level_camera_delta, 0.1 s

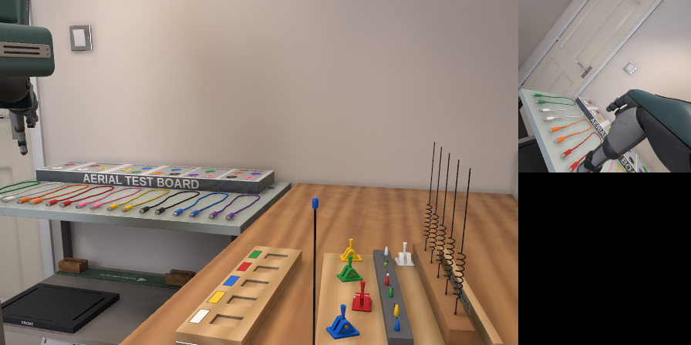R -559 138 1218, -13 88 46, -16 -48 86, 71, tips 15 -12 123, 15 105 124, 6 43 74. Base. Camera 342, 0 19 98, 100 1 0

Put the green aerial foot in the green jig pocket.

R522501504498508501480t500513502i500483502m500500500 B500500500
